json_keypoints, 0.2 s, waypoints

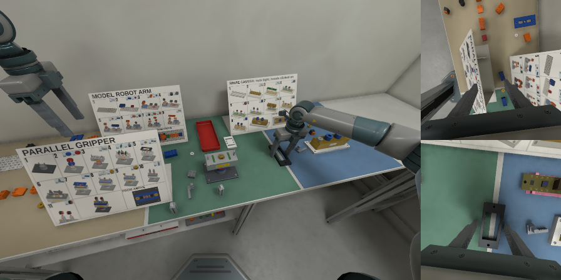R 615 -355 13, 0 0 -100, 18 -98 0, 76. L 501 438 307, 0 0 -100, 98 21 0, 76. Base. Head 0 46. Camera 136 1 613, 69 0 -72, 0 -100 0
{"right": {"points": [615.4, -355.0, 133.2, 606.6, -307.7, 13.2, 623.8, -402.4, 13.2]}, "left": {"points": [500.9, 437.8, 426.8, 548.0, 448.0, 306.9, 454.3, 427.7, 306.7]}, "base": [0.0, 0.0, 0.000], "head": [0.000, 0.801]}

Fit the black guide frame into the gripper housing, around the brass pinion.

{"right": {"points": [615.4, -355.0, 132.9, 609.1, -321.8, 12.9, 621.2, -388.2, 12.9]}, "left": {"points": [501.1, 437.8, 426.9, 548.0, 448.0, 306.9, 454.4, 427.6, 306.8]}}
